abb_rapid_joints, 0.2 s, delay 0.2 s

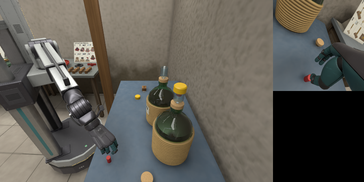R joints 77 78 192 13 -43 -22, 267 -731 97, 1 0 -100, 47 -88 0, 35, tips 15 23 122, 23 73 123, 6 73 122, -9 31 78, -18 32 70. Torso joints 637. Base. Camera 240 -1096 623, 37 76 -54, 89 -45 -3
MoveAbsJ [76.7,78.0,191.6,13.4,-42.6,-21.8], vmax, fine, tool0;
g_MoveTo 35.0;
Set_thumb [15.1,22.8,121.7];
Set_index [23.4,72.9,122.9];
Set_middle [6.3,72.7,122.4];
Set_ring [-8.8,31.4,78.1];
Set_little [-18.1,31.9,70.2];
Set_torso [637.4];
Set_base [0.0,0.0,0.0];

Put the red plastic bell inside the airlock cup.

MoveAbsJ [78.4,76.2,198.6,14.0,-41.4,-23.3], vmax, fine, tool0;
g_MoveTo 35.3;
Set_thumb [15.2,22.6,121.8];
Set_index [23.4,72.8,122.9];
Set_middle [6.3,72.8,122.1];
Set_ring [-8.9,30.9,77.6];
Set_little [-17.4,32.1,70.5];
